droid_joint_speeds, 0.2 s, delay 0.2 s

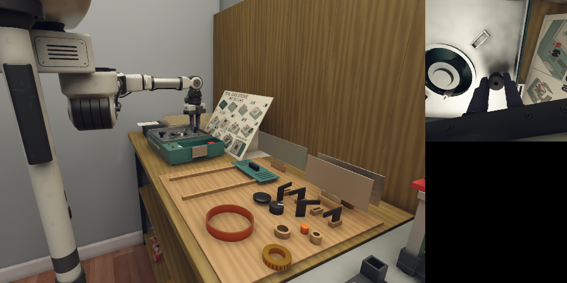R joints -73 98 92 84 82 89 -111, 736 299 943, 0 0 -100, 98 18 0, 24. Torso joints 638. Base. Camera 139 -685 1217, 56 78 -29, 81 -58 1

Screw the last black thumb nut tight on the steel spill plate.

[-0.01, -0.10, -0.11, 0.01, 0.10, 0.09, 1.92, 1.00, 0.000, 0.000, 0.000, 0.00]
